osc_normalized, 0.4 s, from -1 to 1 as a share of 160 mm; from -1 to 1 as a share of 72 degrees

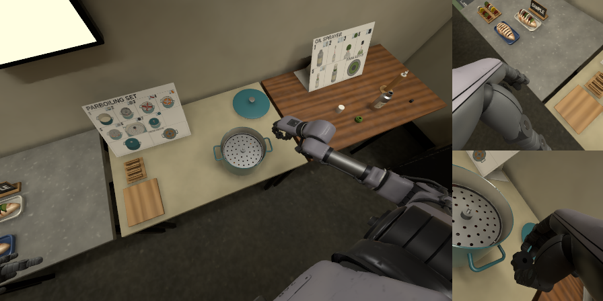R 402 -471 195, 13 -10 -99, 98 18 11, 28, tips 14 24 124, 22 68 125, 5 66 125, -12 43 56, -28 40 51. L 426 385 445, 3 -51 -86, -47 -77 44, 96, tips 15 12 123, 26 -105 124, 5 -106 125, -16 -106 122, -40 -102 103. Base. Head -35 66. Camera 209 -34 933, 33 -23 -91, -57 -82 0

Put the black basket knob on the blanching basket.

[0.215, 0.391, 0.007, -0.032, 0.009, 0.330, 0.72, 0.000, 0.000, 0.000, 0.000, 0.000, 0.000, 0.000, 0.000, 0.000, 0.000, 0.000, 0.000, 0.000, 0.000, 0.000, 0.000, 0.000, 0.000, 0.000, 0.000, 0.000, -1.00, 0.000, 0.000, 0.000, 0.000, 0.000, 0.000, 0.000, 0.000, 0.000, 0.000, 0.000, 0.000, 0.000, 0.000, 0.000, 0.000, 0.000, 0.000, 0.000, 0.000]
